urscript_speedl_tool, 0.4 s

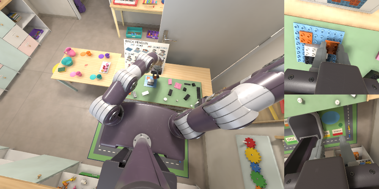R 420 688 166, 0 100 0, 99 0 -16, 36. L 130 829 518, 0 100 0, 98 0 -18, 25. Base. Camera 895, 0 93 36, 100 0 0

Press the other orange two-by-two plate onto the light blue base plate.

speedl(in_tool([0.000, 0.000, 0.000, 0.00, 0.00, 0.00]), a=5) # right
rq_move(158) # right
speedl(in_tool([-0.003, -0.006, 0.063, 0.00, 0.00, 0.00]), a=5) # left
rq_move(255) # left
set_base([0.000, 0.000, 0.000])
